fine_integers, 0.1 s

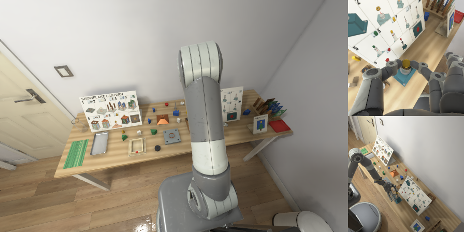R 506 -243 966, 41 -60 -69, -83 -56 0, 19, tips 0 -22 176, 30 105 171, 0 21 178, -30 106 171. Camera 15 141 1697, 62 -14 -77, -22 -98 0
50619,-24338,96554,22884,-12128,9818,1919,0,-2165,17574,3034,10534,17099,0,2084,17765,-3034,10562,17093

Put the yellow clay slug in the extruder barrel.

50431,-24300,96450,22814,-12064,9889,436,0,-1758,17452,3034,10500,17119,0,1485,17578,-3034,10537,17052
